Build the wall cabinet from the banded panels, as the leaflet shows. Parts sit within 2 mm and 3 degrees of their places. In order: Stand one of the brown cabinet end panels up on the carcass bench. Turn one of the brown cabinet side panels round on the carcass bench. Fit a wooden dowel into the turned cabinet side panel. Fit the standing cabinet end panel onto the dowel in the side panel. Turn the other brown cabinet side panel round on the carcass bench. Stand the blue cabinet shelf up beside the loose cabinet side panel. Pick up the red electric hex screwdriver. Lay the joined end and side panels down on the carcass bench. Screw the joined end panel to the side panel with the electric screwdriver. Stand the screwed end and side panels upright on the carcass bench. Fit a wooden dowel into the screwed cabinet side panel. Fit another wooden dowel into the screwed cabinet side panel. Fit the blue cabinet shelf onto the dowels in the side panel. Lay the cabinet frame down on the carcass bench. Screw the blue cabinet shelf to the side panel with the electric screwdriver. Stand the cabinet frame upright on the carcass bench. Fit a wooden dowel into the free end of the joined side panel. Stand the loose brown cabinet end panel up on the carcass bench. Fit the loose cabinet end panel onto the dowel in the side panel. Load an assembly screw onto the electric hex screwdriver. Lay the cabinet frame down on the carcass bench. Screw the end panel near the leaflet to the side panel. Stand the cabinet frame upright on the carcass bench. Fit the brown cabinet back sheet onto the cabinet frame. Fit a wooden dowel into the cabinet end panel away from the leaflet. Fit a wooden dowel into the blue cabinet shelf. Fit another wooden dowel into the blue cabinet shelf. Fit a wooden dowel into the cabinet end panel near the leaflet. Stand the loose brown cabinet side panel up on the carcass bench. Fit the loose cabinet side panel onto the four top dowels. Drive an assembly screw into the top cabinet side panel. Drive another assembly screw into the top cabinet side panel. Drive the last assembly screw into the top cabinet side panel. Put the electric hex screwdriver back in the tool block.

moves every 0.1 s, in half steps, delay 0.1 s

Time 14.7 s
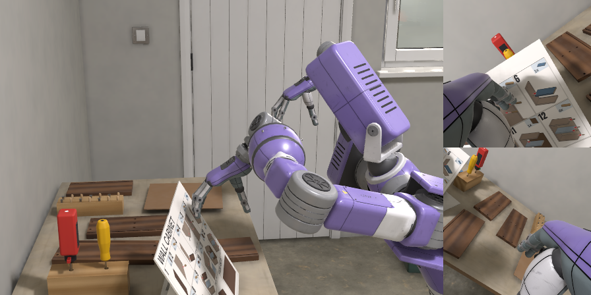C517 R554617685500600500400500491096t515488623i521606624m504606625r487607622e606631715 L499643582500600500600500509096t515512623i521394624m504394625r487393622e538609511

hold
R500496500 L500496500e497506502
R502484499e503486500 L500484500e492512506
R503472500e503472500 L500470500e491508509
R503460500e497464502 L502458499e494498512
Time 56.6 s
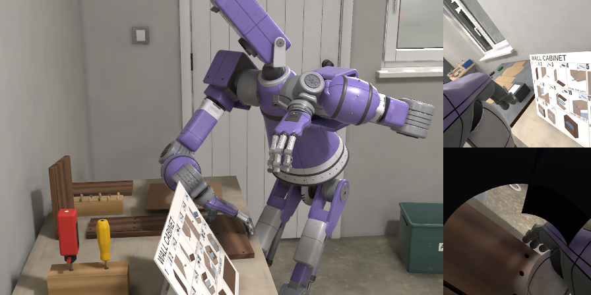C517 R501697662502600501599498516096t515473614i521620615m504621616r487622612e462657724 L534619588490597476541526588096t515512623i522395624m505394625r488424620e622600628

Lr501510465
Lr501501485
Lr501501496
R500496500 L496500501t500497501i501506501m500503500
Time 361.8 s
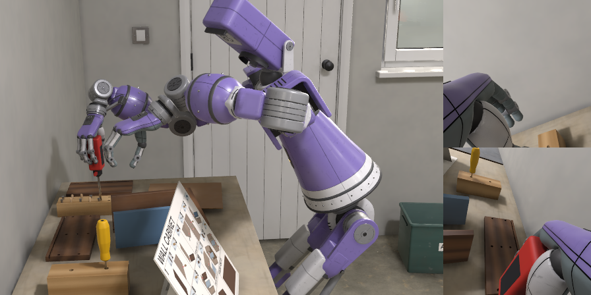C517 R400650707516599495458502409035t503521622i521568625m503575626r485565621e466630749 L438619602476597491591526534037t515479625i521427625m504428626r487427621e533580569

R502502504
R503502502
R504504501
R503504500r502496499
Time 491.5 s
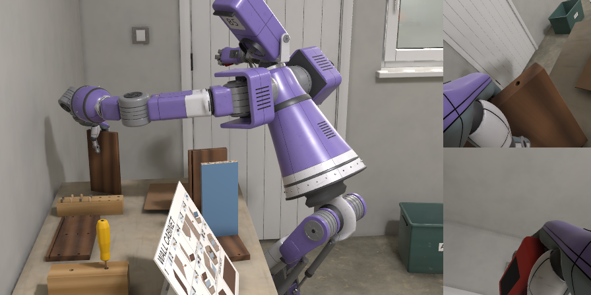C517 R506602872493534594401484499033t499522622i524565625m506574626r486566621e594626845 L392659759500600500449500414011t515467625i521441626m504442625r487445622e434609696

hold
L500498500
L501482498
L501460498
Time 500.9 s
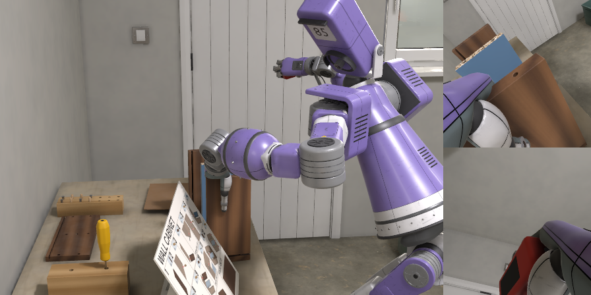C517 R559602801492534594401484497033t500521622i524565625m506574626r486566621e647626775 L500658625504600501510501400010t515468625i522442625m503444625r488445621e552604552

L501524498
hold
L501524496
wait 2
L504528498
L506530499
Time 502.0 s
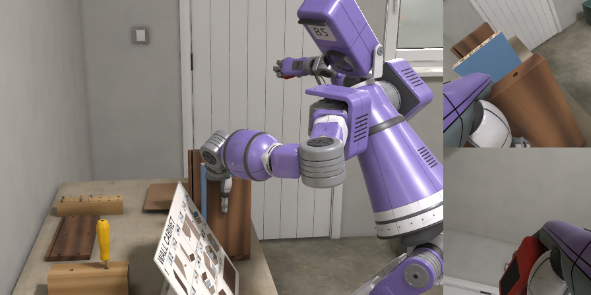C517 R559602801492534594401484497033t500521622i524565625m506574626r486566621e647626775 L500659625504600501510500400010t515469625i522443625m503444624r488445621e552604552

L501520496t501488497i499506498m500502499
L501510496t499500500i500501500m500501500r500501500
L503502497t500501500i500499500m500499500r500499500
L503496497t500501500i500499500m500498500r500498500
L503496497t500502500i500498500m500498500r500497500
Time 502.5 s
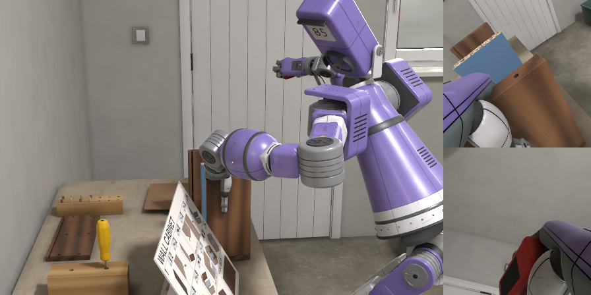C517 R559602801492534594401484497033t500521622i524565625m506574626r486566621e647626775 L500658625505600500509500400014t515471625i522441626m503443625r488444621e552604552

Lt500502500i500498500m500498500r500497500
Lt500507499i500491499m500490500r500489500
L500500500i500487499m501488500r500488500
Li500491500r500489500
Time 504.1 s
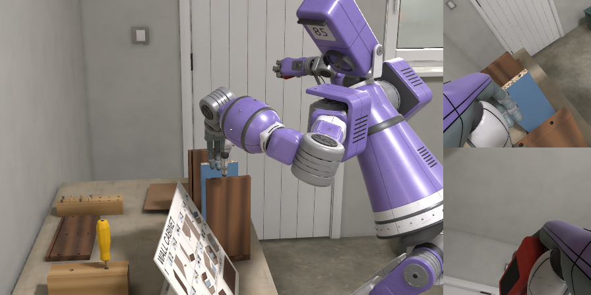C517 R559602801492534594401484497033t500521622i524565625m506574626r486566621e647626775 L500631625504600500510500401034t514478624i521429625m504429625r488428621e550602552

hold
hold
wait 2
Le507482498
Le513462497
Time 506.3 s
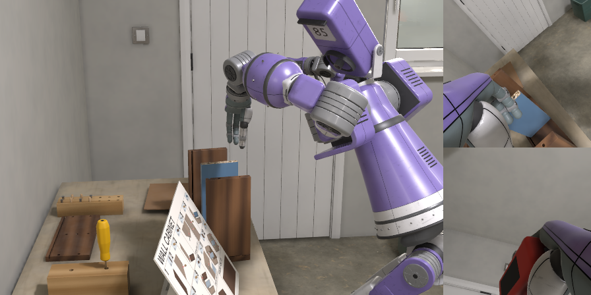C517 R559602801492534594401484497033t500521622i524565625m506574626r486566621e647626775 L513611627495599486505486401045t515483624i521423625m504423625r488423621e560576555

L561416511482508509500e485474511
L558418512482508509500e480468515
L552428509484506507500e493458521
L540444508488506505500e495464519
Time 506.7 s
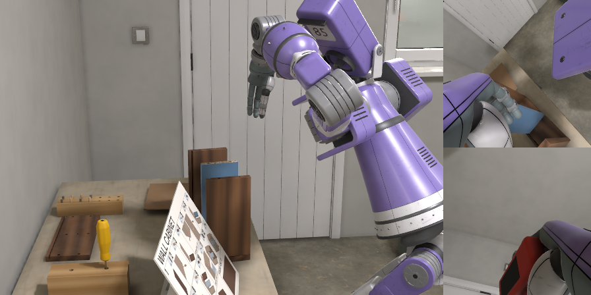C517 R559602801492534594401484497033t500521622i524565625m506574626r486566621e647626775 L526593629485595472501472404045t515483624i521423625m504423625r488423621e558570557

L526462506493504502500e485480511
L512480502e485492506
hold
hold
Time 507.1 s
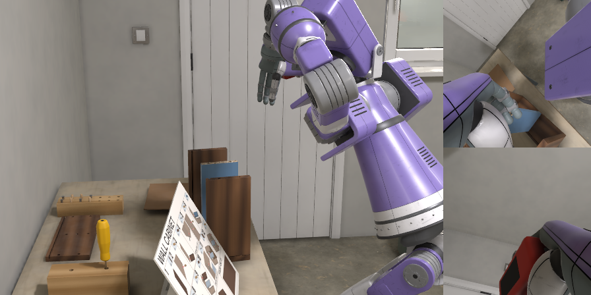C517 R559602801492534594401484497033t500521622i524565625m506574626r486566621e647626775 L531586630483593468499467406045t515483624i521423625m504423625r488423621e556565560

hold
hold
B503497500
B508493500
B513487500
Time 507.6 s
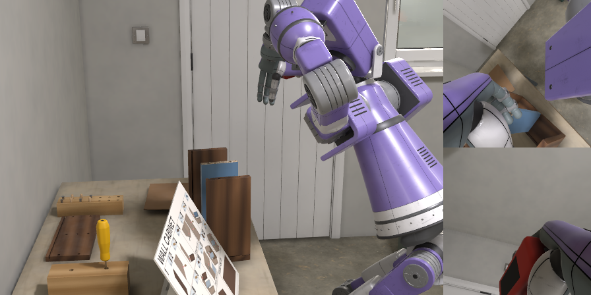C517 R559601801492534594401484497033t500521622i524565625m506574626r486566621e647626776 L531586630483593468499467406045t515483624i521423625m504423625r488423621e556565561

B518482500
B523477500
B526474500
B529471500
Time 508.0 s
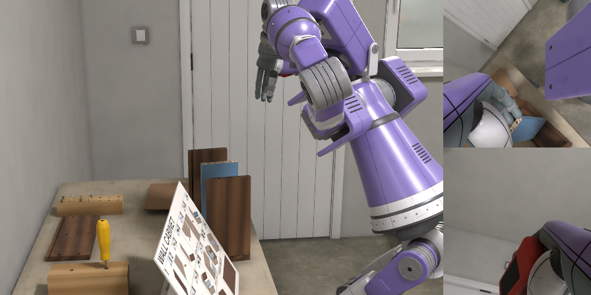C517 R558601812492534594401484497033t500521622i524565625m506574626r486566621e646626786 L530586641483593468499467405045t515483624i521423625m504423625r488423621e555565571

B532468499
B534466499
B536465500
B536464500
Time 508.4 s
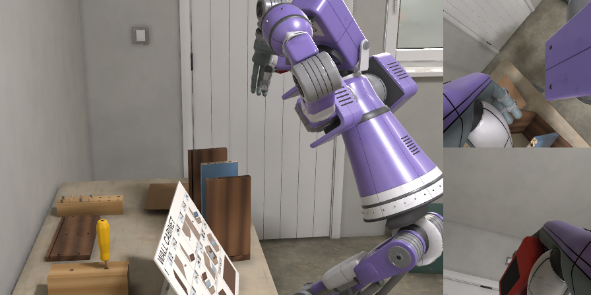C517 R556602832492534594401484497033t500521622i524565625m506574626r486566621e644626806 L528586661483593468499467406045t515483624i521423625m504423625r488423621e553565591

B536464500
B534467500
B532468500
B529471500
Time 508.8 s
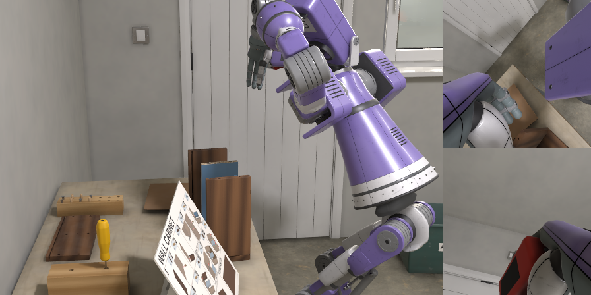C517 R554602855492534594401484497033t500521622i524565625m506574626r486566621e642626828 L526586683483593468499467406045t515483624i521423625m504423625r488423621e550565613

B526474500
B523477500
B518482499
B513487499
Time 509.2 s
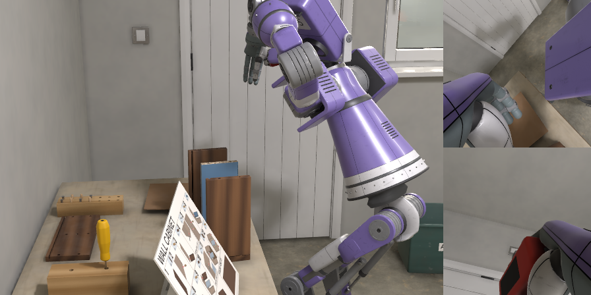C517 R552602871492534594401484497033t500521622i524565625m506574626r486566621e641626845 L524586700483593468499467406045t515483624i521423625m504423625r488423621e549565630

L501500496500500500500 B508493500
hold
hold
hold
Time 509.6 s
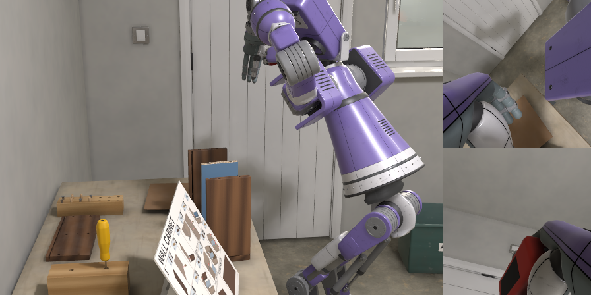C517 R552602877492534594401484497033t500521622i524565625m506574626r486566621e640626850 L523586706483593467499467406045t515483624i521423625m504423625r488423621e548565636

L501500498
hold
hold
hold
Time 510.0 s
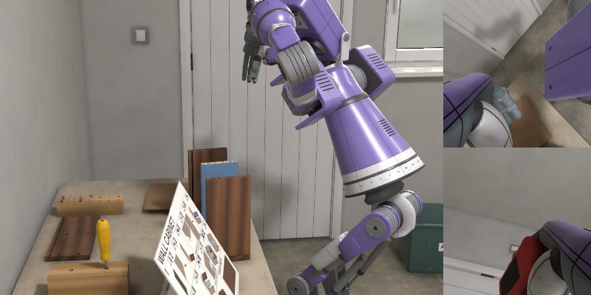C517 R552602876492534594401484497033t500521622i524565625m506574626r486566621e640626850 L523586705483593468499467406045t515483624i521423625m504423625r488423621e548565635

L499502502
L489508517507506495500
L477516531513512490500
L464524543518516484500
L458530554521518481500
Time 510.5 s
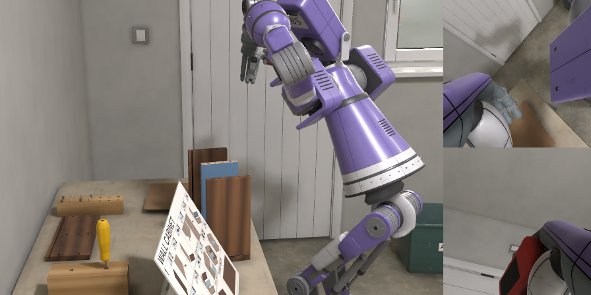C517 R552602876492534594401484497033t500521622i524565625m506574626r486566621e640626850 L521588709485595473494472404045t515483624i521423625m504423625r488423621e543566636

L457532558524520481500e428524516
L457530558524520481500
L456532560524520481500
L456532557525520482500
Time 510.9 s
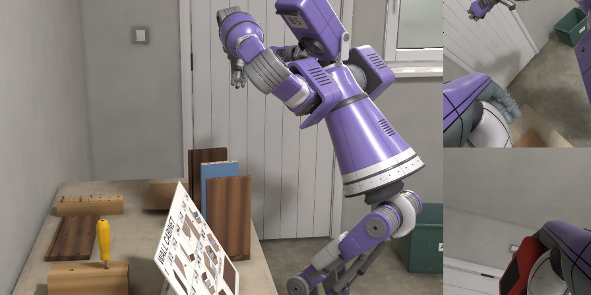C517 R552602876492534594401484497033t500521622i524565625m506574626r486566621e640626850 L512595722498599490476490403045t515483624i521423625m504423625r488423621e527571639

L456532557525520482500
L456532560524520481500e445514535
L456532560524520481500e456492541
L457532558522520482500
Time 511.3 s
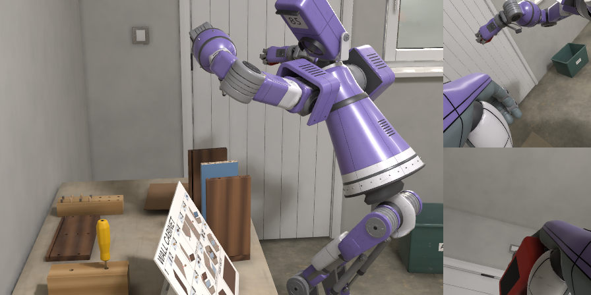C517 R552602876492534594401484497033t500521622i524565625m506574626r486566621e640626850 L503602735513599507462512408045t515483624i521423625m504423625r488423621e512578646

L464528550521518484500
L469524541517514486500
L471524538515512489500e460518539
L474522538515512489500e454544537
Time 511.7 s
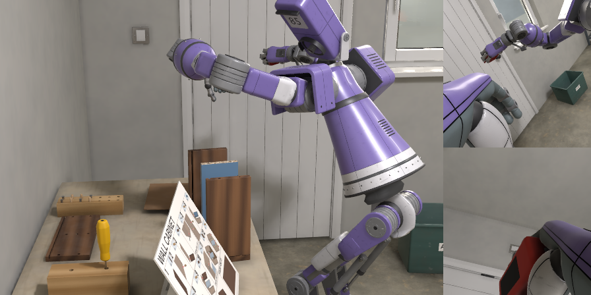C517 R552602876492534594401484497033t500521622i524565625m506574626r486566621e640626850 L495608747527594520452531418045t515483624i521423625m504423625r488423621e504574656

L473522532515510489500e458554533
L473522532515510489500e460554537
L475524524516506490500e471558523
L471532507522498492500e487562500
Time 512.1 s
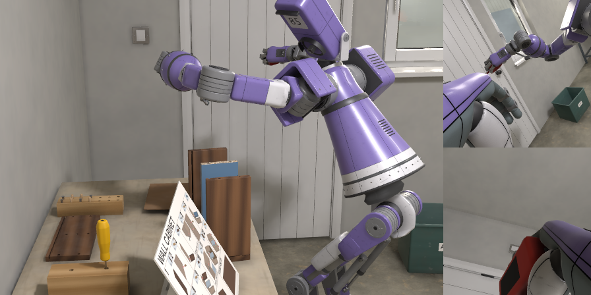C517 R552602876492534594401484497033t500521622i524565625m506574626r486566621e640626850 L489612755537589527449543426045t515483624i521423625m504423625r488423621e494584664

L477528478521486497500e512556463
L495514449513476506500e544546427
L509502430505468512500
L515498425503466513500
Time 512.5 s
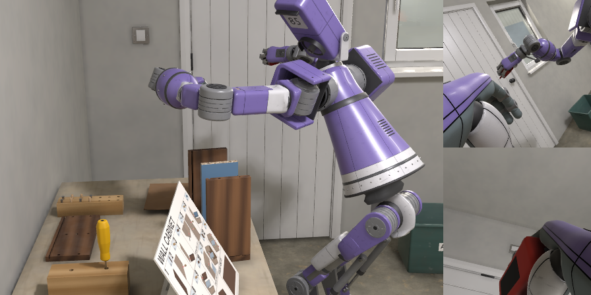C517 R551602876492534594401484497033t500521622i524565625m506574626r486566621e640626850 L485617752535584542456554428045t515483624i521423625m504423625r488423621e497596657

L515498422503466513500
L514498423501466511500
L514498426500466513500e591540443
L515498425500466513500
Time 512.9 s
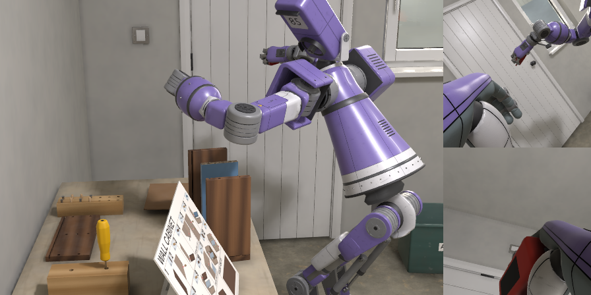C517 R552602876492534594401484497033t500521622i524565625m506574626r486566621e640626850 L487617735514586550471552419045t515483624i521423625m504423625r488423621e516607639

L515500425500466513500
L514498426501468511500
L513498425501468511500
L514500426500466513500e601536487
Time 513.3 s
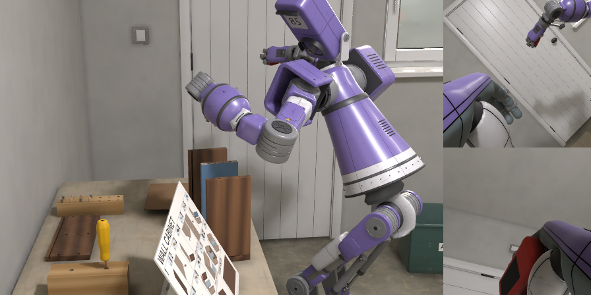C517 R552602876492534594401484497033t500521622i524565625m506574626r486566621e640626850 L490617719492586551488550414045t515483624i521423625m504423625r488423621e538616630

L517500423497468513500e602528493
L519502414493468512500e601522500
L519504407487470510500e589512506
L520508403478476505500e577498504
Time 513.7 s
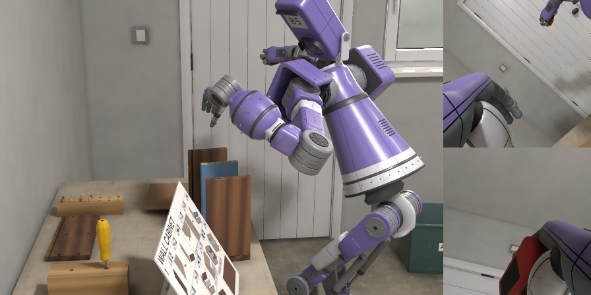C517 R552602876492534594401484497033t500521622i524565625m506574626r486566621e640626850 L492617701471585545505548412045t515483624i521423625m504423625r488423621e560623628

L521510406472484500500e553484502
L521510408467490496500e540476499
L520512416465494495500e528468497
L519514417464494494500
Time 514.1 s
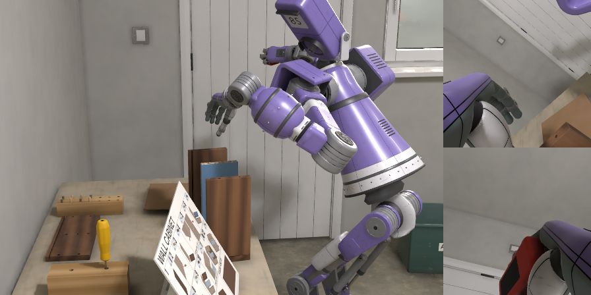C517 R552602876492534594401484497033t500521622i524565625m506574626r486566621e640625850 L497619680465591523518530406045t515483624i521423625m504423625r488423621e574621629

L518520424465494492500
L516534433469496493500
L511544452478498495500
L506542477
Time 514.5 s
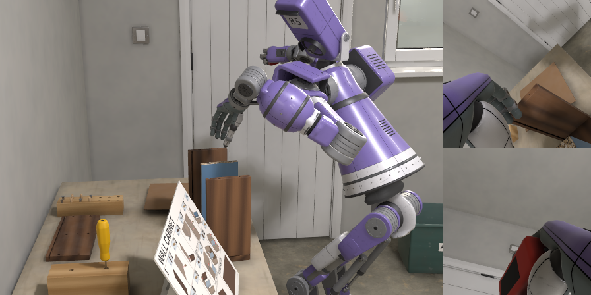C517 R552602876492534594401484497033t500521622i524565625m506574626r486566621e640626850 L501624662469595498522505403045t515483624i521423625m504423625r488423621e580616629

L502532494496500499500
L500516500
hold
hold
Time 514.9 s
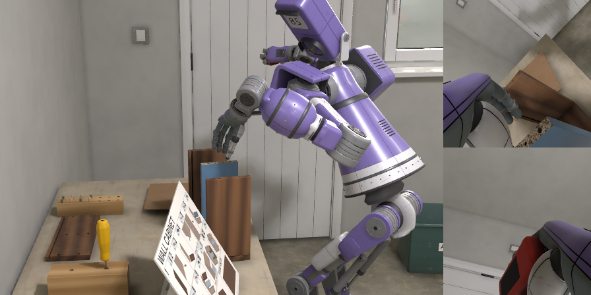C517 R552602876492534594401484497033t500521622i524565625m506574626r486566621e640626850 L502631659470595493523500403045t515483624i521423625m504423625r488423621e582618630

L497520500t500498500i500502500m500502500r500502500
L497542500501498498500t500495500i500504500m500504500r500505500
L498552499i500504500m500504500
L500554500t499500500i501500500m500499500
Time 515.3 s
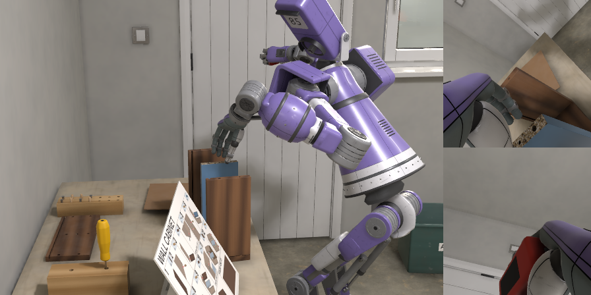C517 R552602876492534594401484497033t500521622i524565625m506574626r486566621e640626850 L501636659470595493523500403041t515481624i521425625m504425625r488425621e583621631

L502546501t500488498i500506499m500503499
L500534500t500499500i500502500m500502500e512510507
L500518500t501490499i500506500m500503500
Lt502479494i500513498m500507499
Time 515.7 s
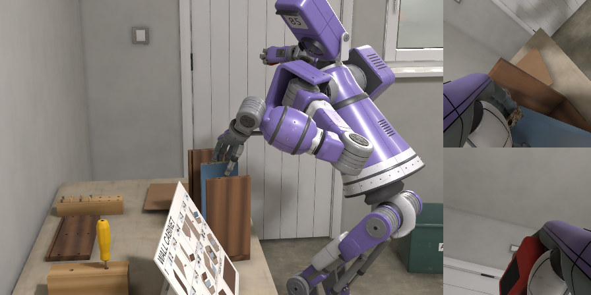C517 R552602876492534594401484497033t500521622i524565625m506574626r486566621e640626850 L501646659471595493523500403030t515473623i521430625m504428624r488428621e586625633

Lt500504501i500499501m500501501
Lt499511502i500494501m500499501
Lt499514502
L500500500t500500501i500504500m500503500r500502500
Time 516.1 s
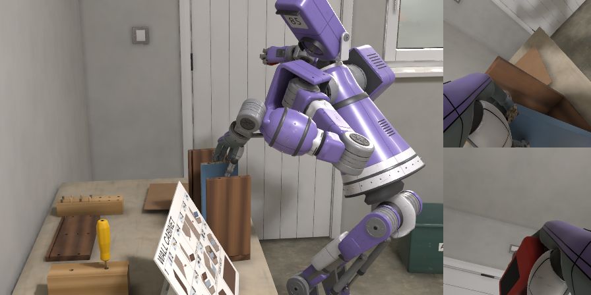C517 R552602876492534594401484497033t500521622i524565625m506574626r486566621e640626850 L502646659471595493523500403027t515473624i521431625m504430625r488428621e586625634

Lt500495500i500506500m500505500r500504500
Lt500494500i500506500m500505500r500504500
Lt500494500i500506500m500505500r500504500
Li500506500m500505500r500504500
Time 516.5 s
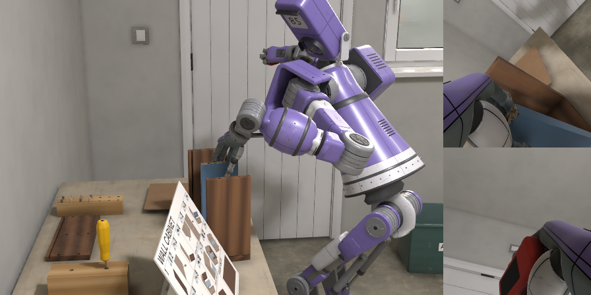C517 R552602876492534594401484497033t500521622i524565625m506574626r486566621e640626850 L502646659471595493523500403024t515473624i521435626m504434625r488431621e586625634

Lt500496500i500506500m500505500r500504500
Lt500495500i500506500m500505500r500504500
Lt500495500i500501500m500505500r500504500
Lt500496498i500505498m500501499r500507500
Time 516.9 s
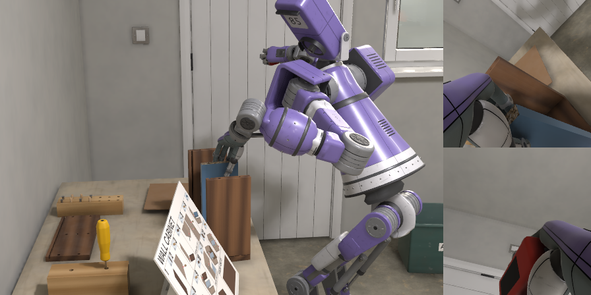C517 R552602876492534594401484497033t500521622i524565625m506574626r486566621e640626850 L502646659471595493523500403014t515469625i521440626m504439626r488436621e586625634

Lt501487495i499510496m500503498r500509500
Lt502479492i499515495m500506497
Lt502476491i499515494m500507497r500504499
Li499515494r500505498
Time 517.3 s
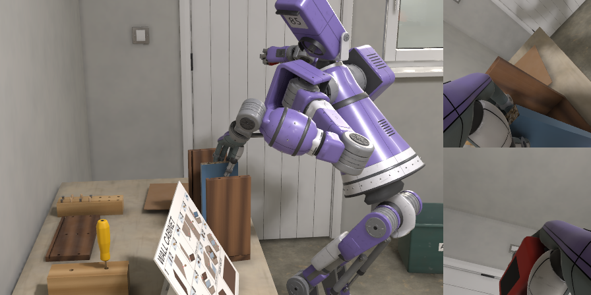C517 R552602876492534594401484497033t500521622i524565625m506574626r486566621e640626850 L501646659470595493523500403011t515467624i521442626m504441625r487441622e586625634

hold
Lr501505498
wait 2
L485494493502500494500
L468490489504500485500
L456486484505498481500
L450486485505498478500
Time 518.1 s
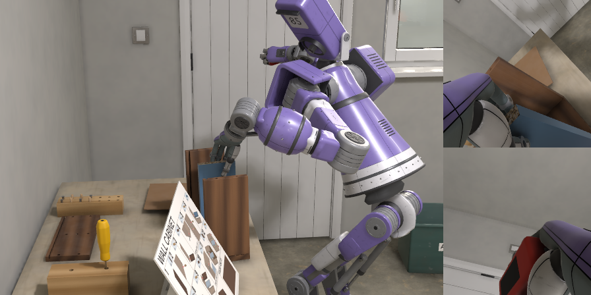C517 R552602876492534594401484497033t500521622i524565625m506574626r486566621e640626850 L498645658476597495523500403011t515467624i521442626m504441625r488442622e580623631

L441486483506500474500
L436488484507500469500
L430492484506500471500
L433498484503500477500
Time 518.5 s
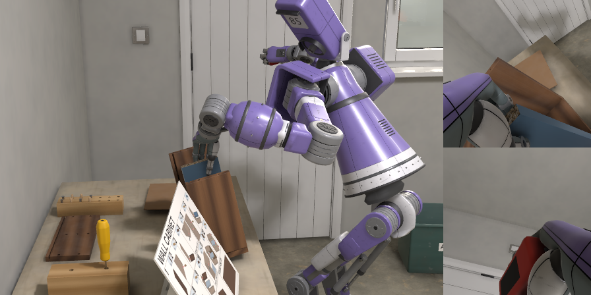C517 R552602876492534594401484497033t500521622i524565625m506574626r486566621e640626850 L487643655496600500523501403011t515467624i521442626m504441625r488442622e561614626

L435502485
L439506486500498500500
L439512486499498507500e454490509
L439516486497500510500e461490509
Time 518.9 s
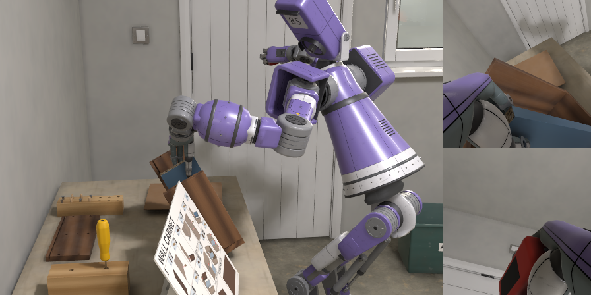C517 R552602876492534594401484497033t500521622i524565625m506574626r486566621e640626850 L473643651506600502523501403011t515467624i521442625m504442625r488442622e543610628

L441522487494500513500
L441528487496500515500
L446530487497500513500i500513495m501504498
L448534488497500513500
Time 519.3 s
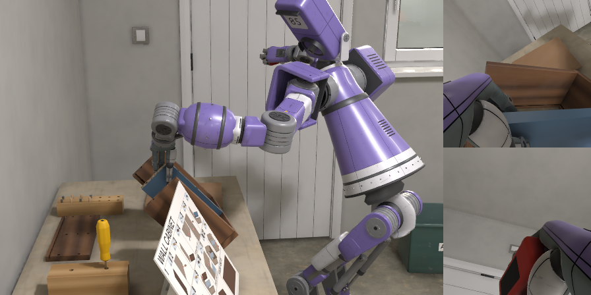C517 R552602876492534594401484497033t500521622i524565625m506574626r486566621e640626850 L459647648499600500523500403011t515468624i521443625m504442625r488442622e533609630

L449540489496500515500
L454544490496500515500
L458544491497500513500
L460546488495500512500t503475491i498512496r500506497
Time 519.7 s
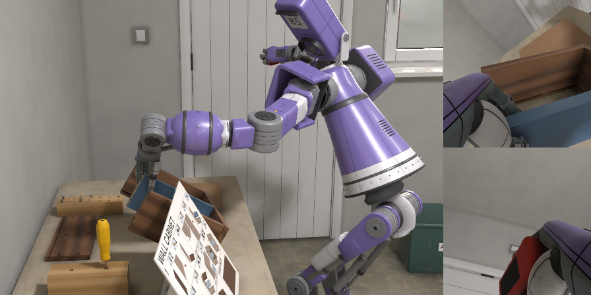C517 R552602876492534594401484497033t500521622i524565625m506574626r486566621e640626850 L447655646490599498523501403011t514468624i522443625m505442625r488442622e526609633

L462550487495500512500
L465552489497500513500
L469550493497500513500e477496512
L474548494498500512500e480496515
